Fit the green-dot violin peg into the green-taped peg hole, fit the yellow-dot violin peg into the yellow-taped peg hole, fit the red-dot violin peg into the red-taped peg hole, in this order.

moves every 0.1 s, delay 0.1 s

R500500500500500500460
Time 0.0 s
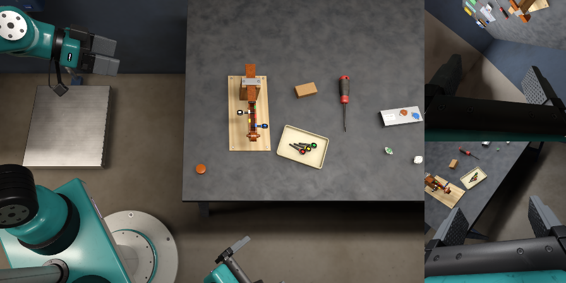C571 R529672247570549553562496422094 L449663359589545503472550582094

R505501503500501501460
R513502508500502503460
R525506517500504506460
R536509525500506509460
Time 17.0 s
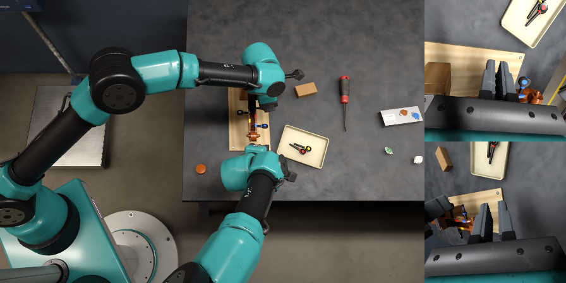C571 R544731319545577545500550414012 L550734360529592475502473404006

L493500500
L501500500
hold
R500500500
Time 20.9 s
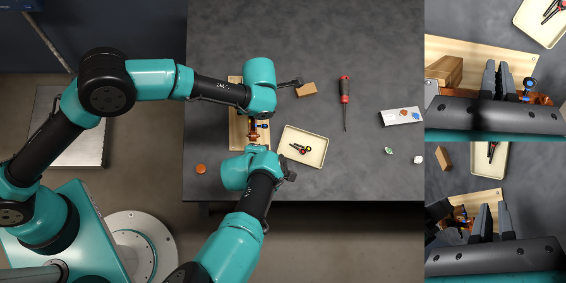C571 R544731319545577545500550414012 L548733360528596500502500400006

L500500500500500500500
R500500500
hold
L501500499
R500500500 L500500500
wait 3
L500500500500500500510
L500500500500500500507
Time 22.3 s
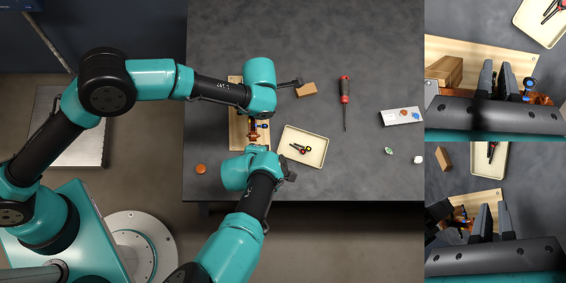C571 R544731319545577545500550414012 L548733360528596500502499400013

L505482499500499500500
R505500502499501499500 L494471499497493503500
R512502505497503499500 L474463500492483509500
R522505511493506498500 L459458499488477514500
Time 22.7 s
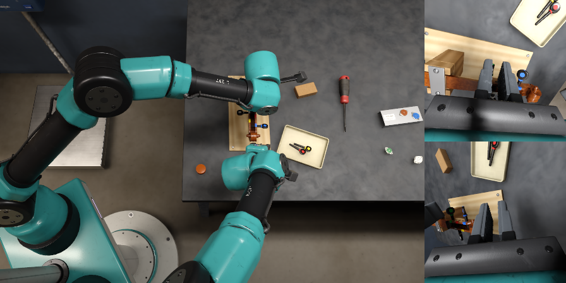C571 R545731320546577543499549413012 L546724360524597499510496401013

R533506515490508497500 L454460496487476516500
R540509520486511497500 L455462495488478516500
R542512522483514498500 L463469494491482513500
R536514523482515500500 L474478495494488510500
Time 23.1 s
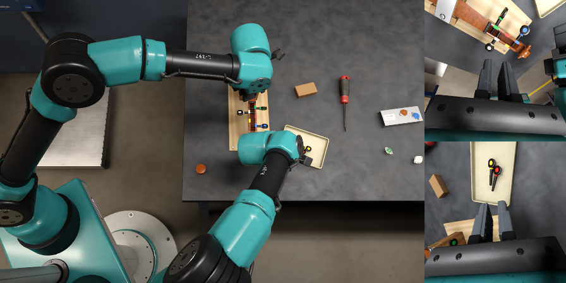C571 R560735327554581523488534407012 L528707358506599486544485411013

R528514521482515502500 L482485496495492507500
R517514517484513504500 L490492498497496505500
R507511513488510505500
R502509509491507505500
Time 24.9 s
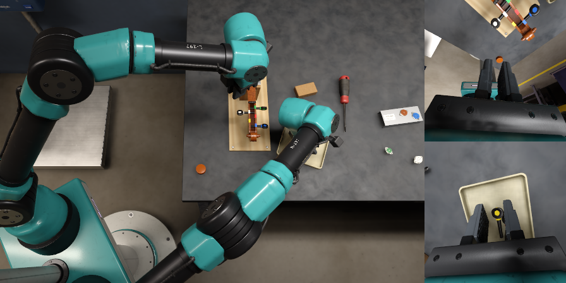C571 R586751331546587480462499408026 L521702357498598481555485418013

R503509499
hold
hold
R500500500500500500492
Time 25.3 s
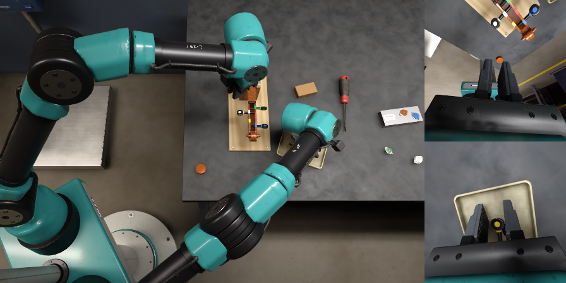C571 R588755331546587481462499408026 L521702357498598481555485418013

hold
hold
hold
hold
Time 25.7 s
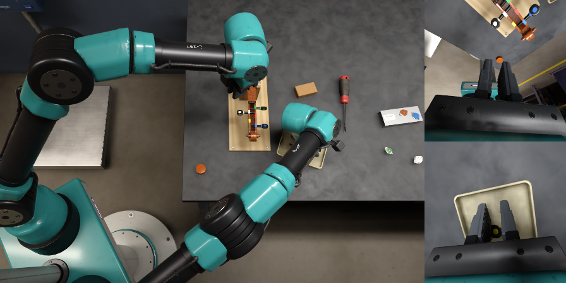C571 R588755331546587481462499408018 L521702357498598481555485418013

hold
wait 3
R500499500
R502498501
R506498504
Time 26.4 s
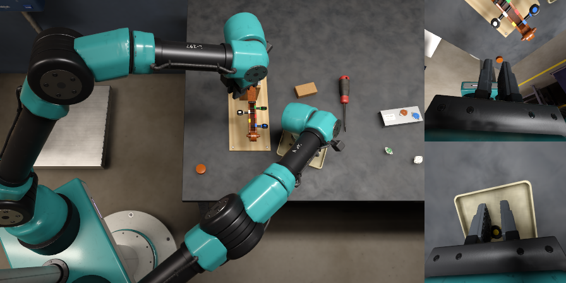C571 R588755331546587481462499408018 L521702357498598481555485418013

R509500505
R511500506
R510501505500500500507
R506501503
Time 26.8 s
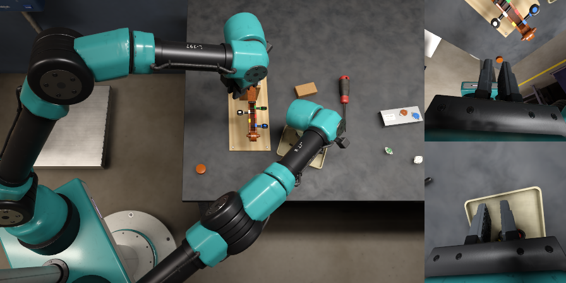C571 R592754333546587481462499408018 L521702357498598481555485418013

R502500501
hold
R500500500
hold
R499498500
R495492502500500499500
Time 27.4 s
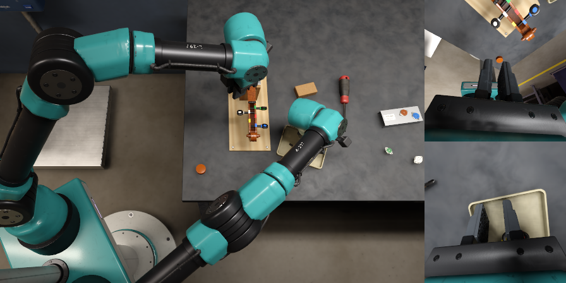C571 R593755333546587480462499408025 L521702357498598481555485418013

R489485506
R476481512499500498500
R465482516498500497487
R466484514498500497500
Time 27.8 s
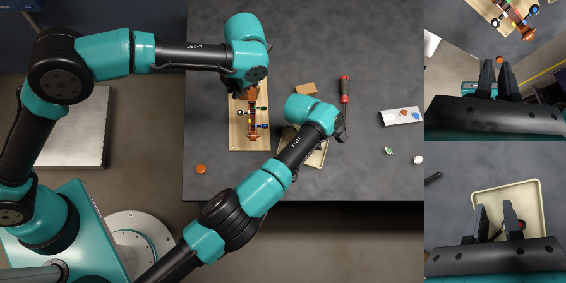C571 R587749336548586480462500408025 L521702357498598481555485418013

R472487510499500497500
R479491507
R487494505500500499500
R494498502
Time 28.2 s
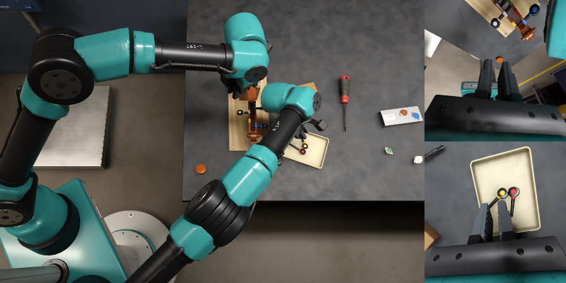C571 R575743341552583479462500407012 L521702357498598481555485418013

hold
hold
R501501499499501500510
R506503498499506499500
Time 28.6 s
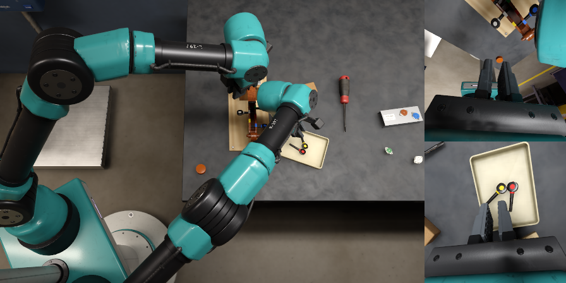C571 R573743341552583479462500407012 L521702357498598481555485418013

R511506497499511497500
R515509495498516496500
R516510494497518496500
R513511495497515497500
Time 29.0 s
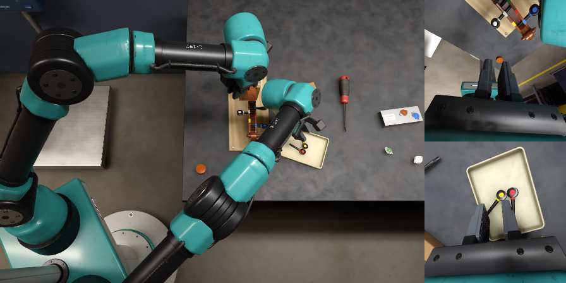C571 R577745340551580469448500414022 L521702357498598481555485418013

R508511497498510498500
R503511499
R501511500500501499500
R500510500
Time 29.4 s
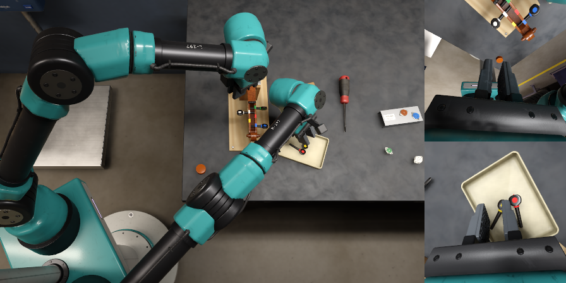C571 R581750339547578459435499424022 L521702357498598481555485418013

R500508500
R500505500
R500504500
R498502499500501501500
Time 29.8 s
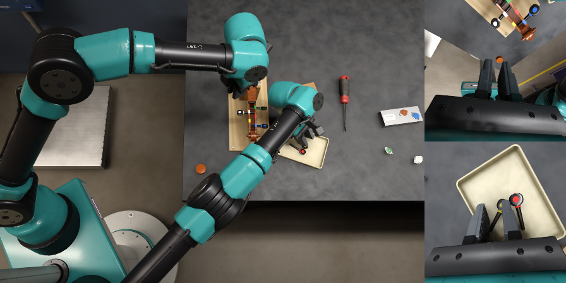C571 R581753339548578459435500424022 L521702357498598481555485418013

R495501497501502501496
R493500499502503502500
R493500502503504503494
R492502504503504503500
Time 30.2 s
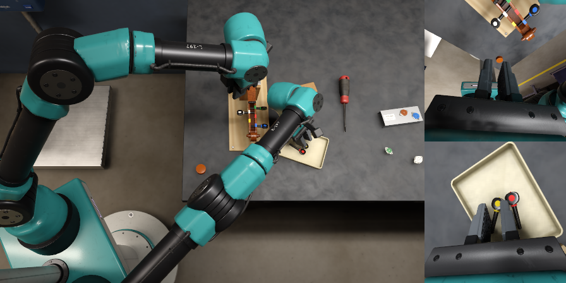C571 R580754338545579459433500426018 L521702357498598481555485418013

R493501503502504502500
R494501502502503502500
R495501502501502502500
R498499501501501501500
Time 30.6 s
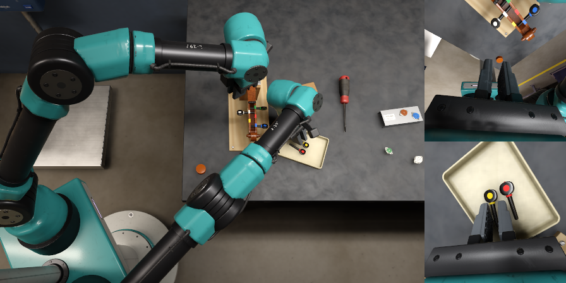C571 R576754339540582460429500429012 L521702357498598481555485418013

hold
hold
hold
R501501501500499500500
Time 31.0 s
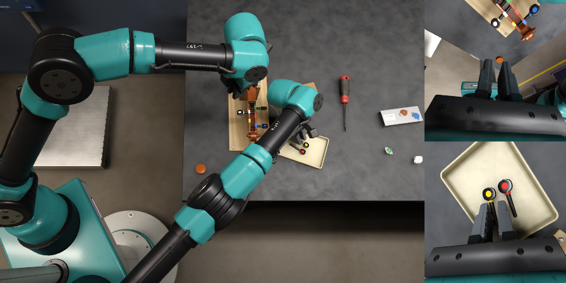C571 R576754340539583460429500430012 L521702357498598481555485418013

R501501501500498500488
hold
R501500500
hold
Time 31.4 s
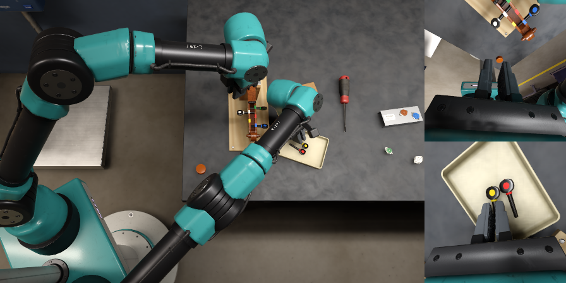C571 R576754340540583461430500429006 L521702357498598481555485418013

R500500500
hold
hold
hold
R502489499500499499500
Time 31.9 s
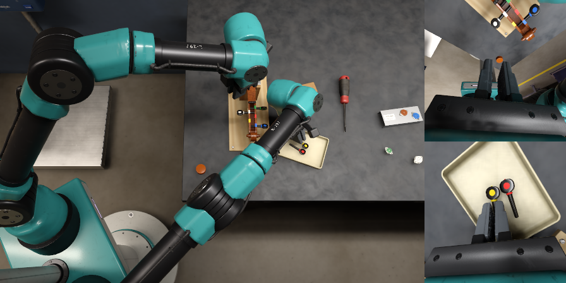C571 R576755340540583461430500429005 L521702357498598481555485418013

R506477496499497497500
R519466489496492491500
R531460481493486485500
R534454476491479481500
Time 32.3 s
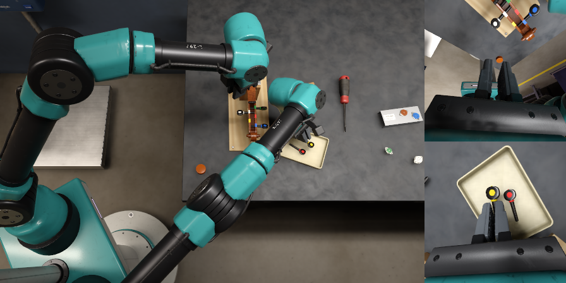C571 R580746338547579461434502425005 L521702357498598481555485418013

R529454475488475480500
R517458475485472482500
R504466477484471484500
R490473480482472486500 L503501497499497501500
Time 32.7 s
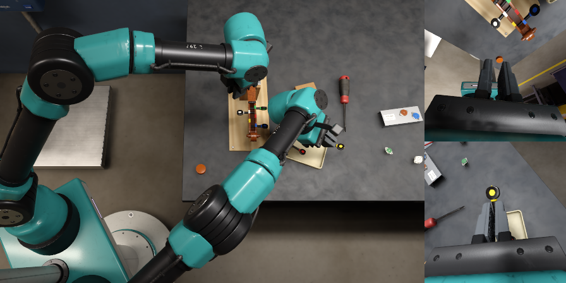C571 R592727327579555473466501406005 L521702357498598481555485418013

R479482482479473487500 L506503494497493503500
R468491484478475488500 L511504490496488505500
R458497486478476487500 L514505485495484507500
R449501491479476485500 L518507481494480509500
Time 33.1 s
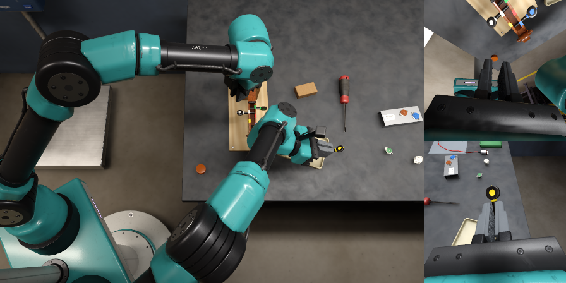C571 R584718319594533497505475403005 L524703354496597477564484425013

R443503494480476483500 L520508479493477511500
R442503499485478483500 L520508477493477512500
R441502502489479483500 L520508475493477513500
R450501504493482486500 L519508475493479513500
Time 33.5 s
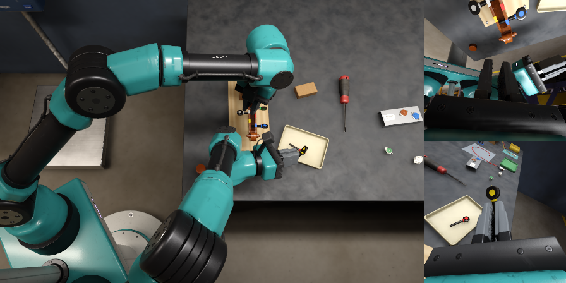C571 R559719316596513526528445421005 L532706345490593465587490451013

R459500504496484489500 L518508475494480514500
R473500503499489494500 L515508477495482514500
R483500501500493496500 L513507479495484513500
R492501501500497498500 L510505484496488510500
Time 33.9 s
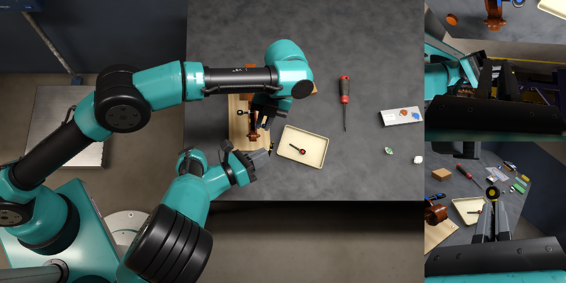C571 R541719317588500547536435433005 L540709334484587453598507479013

L508504487497491508500
L505503491498494506500
L503502494499496504500
hold
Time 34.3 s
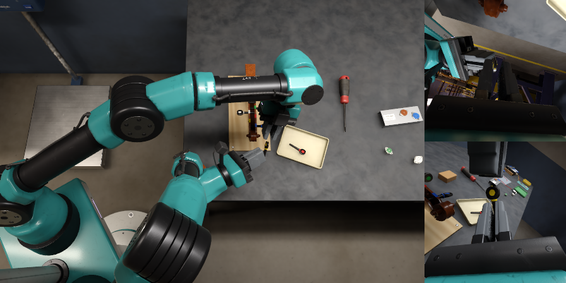C571 R539719317587499550537434434005 L543711328480582446598519493013

L500500499
hold
hold
L498507495500499499500
L496514491
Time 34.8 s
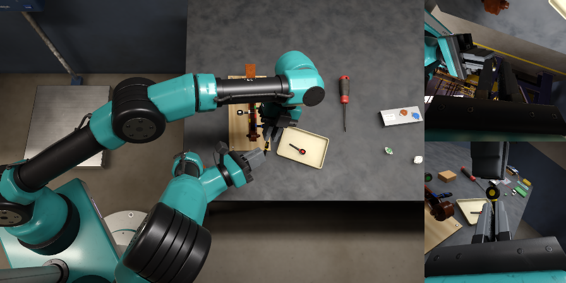C571 R539719317587499549537434434005 L544711328480582446598521495013

L496514491500500499500
L497510493
L498505496
hold
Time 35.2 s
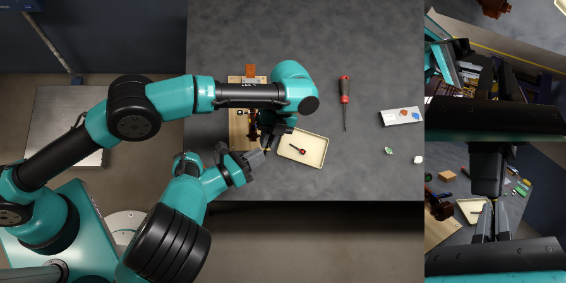C571 R539719317587499549537434434005 L542716324481582446598519495013

hold
L500500500500500500487
hold
R500499500
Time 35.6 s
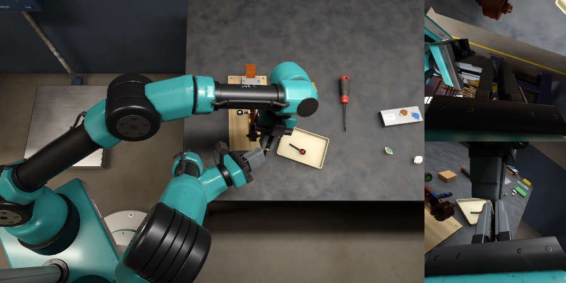C571 R539719317587499549537434434005 L542717324481582446598519495009

hold
hold
hold
R500500500500500500510
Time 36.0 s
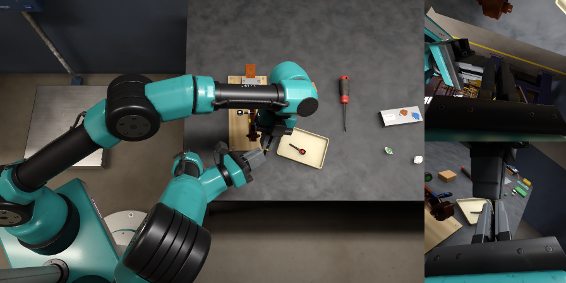C571 R539719317587499549537434434005 L542717324481582446598519495007

R500500500500500500507
hold
hold
R496500497
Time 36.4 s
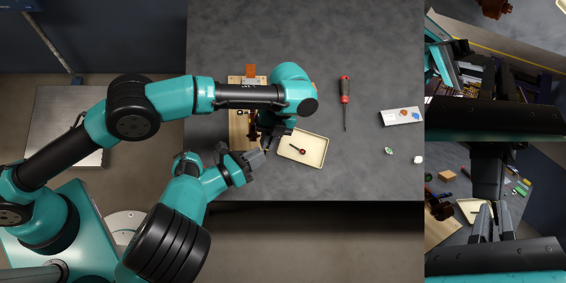C571 R539719317587499549537434434012 L542717324481582446598519495007

R488501490501502502500
R487502484506506509500 L498501500497499499500
R492504479511512518500 L495503500492499498500
R495506478515516523500 L491504501484498495500
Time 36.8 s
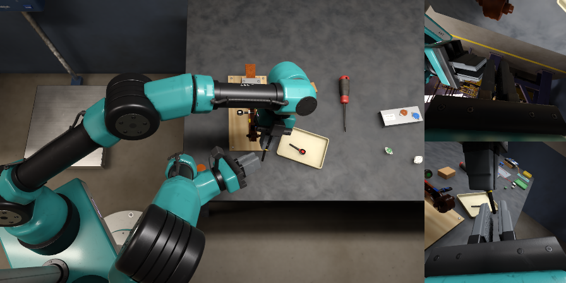C571 R535720312590505544538442428012 L541717324483580443598518495007

R493507480518518526500 L487504502476496492500
R490507483520519527500 L484501505471493488500
R486506487522520526500 L485496506469490486500
R482505492523519525500 L487493508470486484500
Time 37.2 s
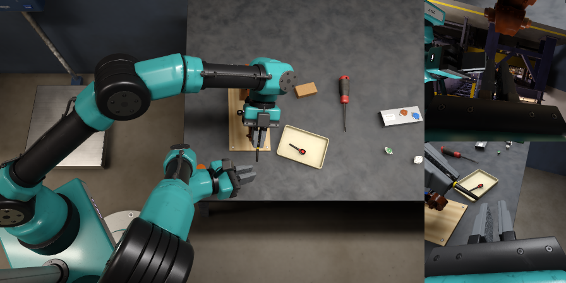C571 R532723303592531523531479407012 L536718324498556417600502499007

R479504496523518524500 L489494508472482484500
R476502500523518524500 L489495509475478485500
R475501504523518523500 L489497511479474487500
R476498506521516520500 L489499514482470489500
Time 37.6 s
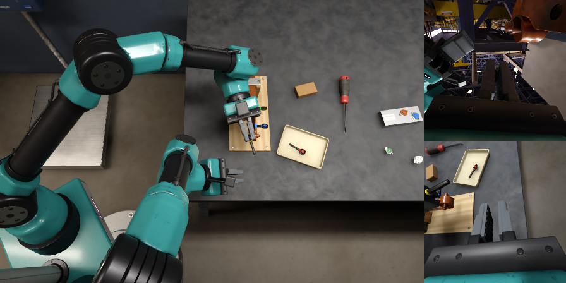C571 R522724302582556514504519402012 L531716328532518407594485530007

R480497507517513516500 L489503517485468492500
R485497507514510512500 L489506519489466496500
R490497506509507508500 L490507520491464500500
R495498503505503505500 L491509519494465504500
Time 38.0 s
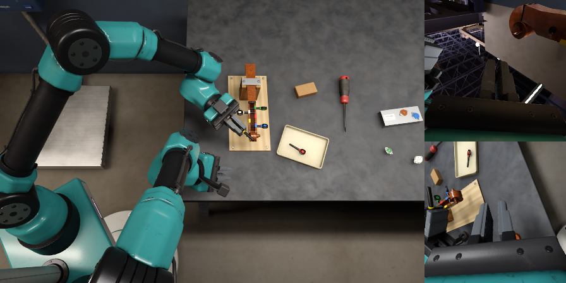C571 R514723305571569515480540411012 L526717335574496433566487574006

R498499501502501502500 L489513520496466508500
L487518520498468512500
L484523519499471515500
L484525515499476516500
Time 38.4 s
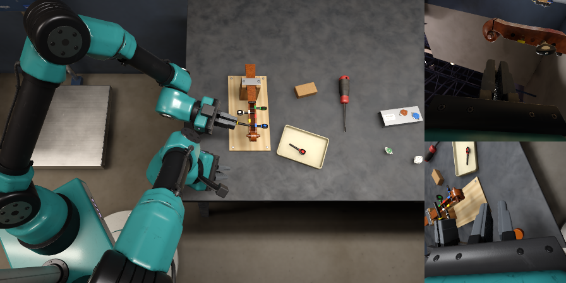C571 R513723305569570516477542412012 L521724344597506477523497597006

L487526511499481515500
L495522508499487511500
L504514504500495505500
L507508500500499502500
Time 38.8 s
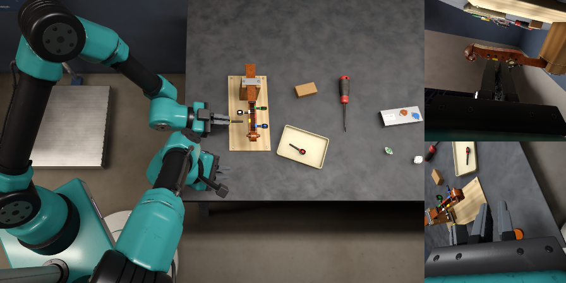C571 R513723305569570516477542412012 L518734348597524501499501600006

hold
hold
hold
hold
L501500502501500500500
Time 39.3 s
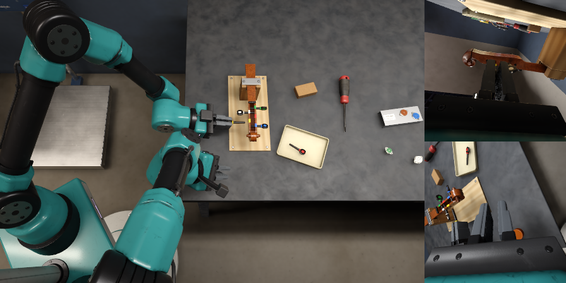C571 R513723305569570516477542412012 L519736348597525501499501600006

L502500503
hold
L500500501
hold
hold
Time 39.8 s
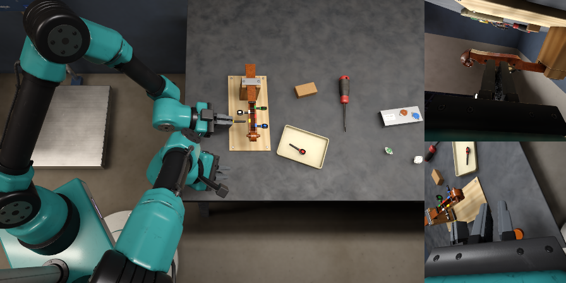C571 R513723305569570516477542412012 L519736349597525501499500600006

L501500500
L503500500
L504500499
L505500499
L506500500501500500500
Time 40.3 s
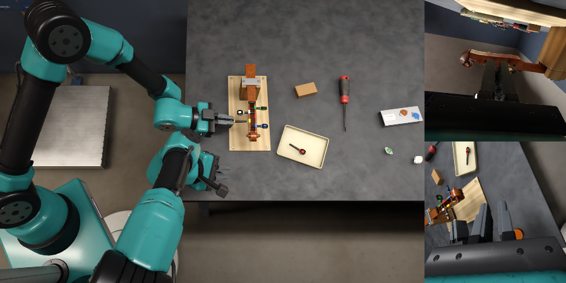C571 R513723305569570516477542412012 L520736349597525501499500600006

L506500500502501500500
L505500500507501500500
L505500501513500500500
L506500501515500500500
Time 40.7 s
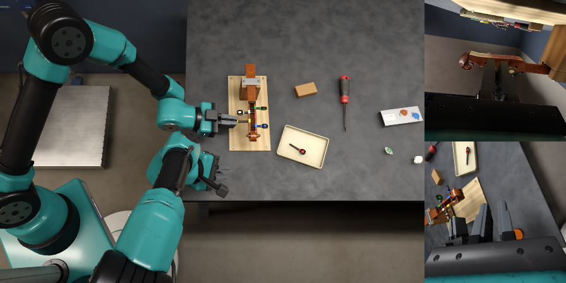C571 R513723305569570516477542412012 L523735349597525502500495600006

L506500501514500500500
L505500501511500500500
L505500501507500500500
L506500500
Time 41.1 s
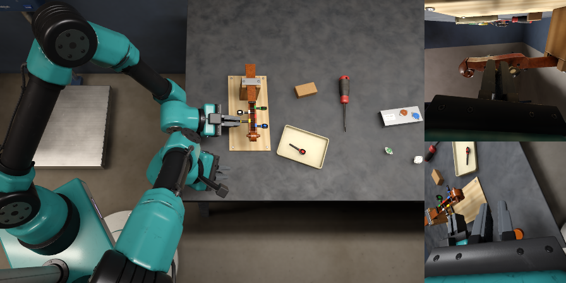C571 R513723305569570515477542412012 L525736350597525507500475597006

L506500500
L507500500
L500500500
hold
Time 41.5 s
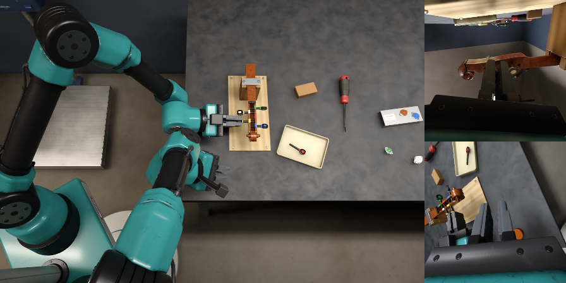C571 R513723305569570516477542412012 L526735350597524507500472596006

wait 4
L503500500
L506500500499500500500
L507500500492500500500
L507501499485499500500
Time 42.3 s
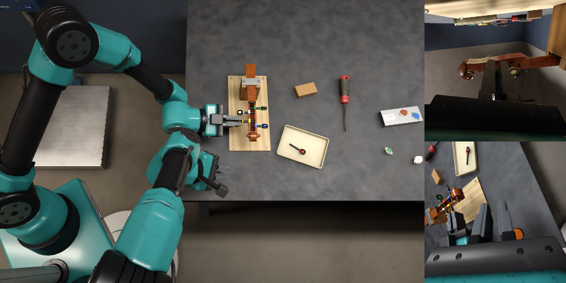C571 R513723305569570516477542412012 L526735350597524507500474597006

L508501499482499500500
L508500499482500500500
L508500499482500500500
L509500499481500500500
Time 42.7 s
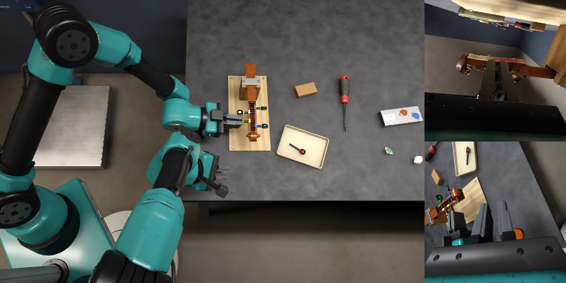C571 R513723305569570515477542412012 L527735349597525500500500600006

L509501499481500501500
L509501499484499501500
L510501500497499501500
L510501501511500500500
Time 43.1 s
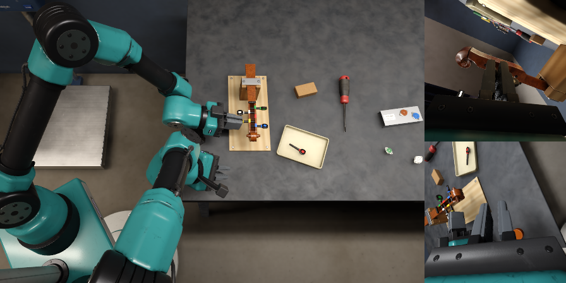C571 R513723305569570516477542412012 L527735348597524495499523597006

L511501502517500500500
L511501502518500501500
L511501502518500501500
L510501502518500500500
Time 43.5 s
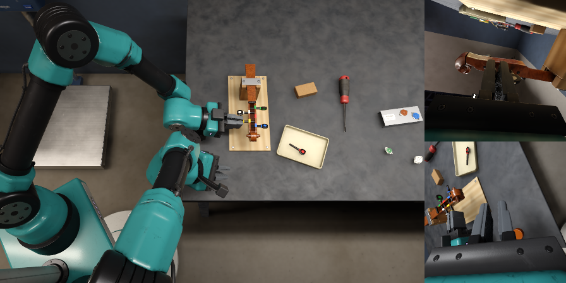C571 R513723305569570516477542412012 L527735349597525501499499600006

L510501502519500500500
L509500501517500501500
L509501501504500501500
L509501500490500500500
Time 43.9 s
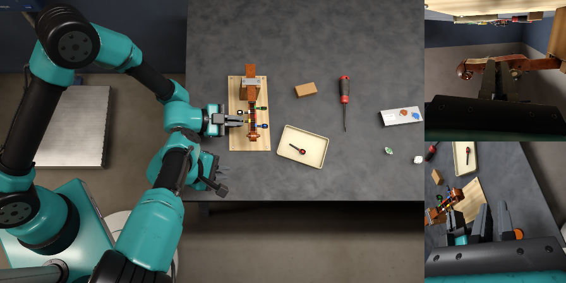C571 R513723305569570516477542412012 L528735350597524507499476597006

L509501499483500500500
L509501499483500501500
L509501500489500501500
hold
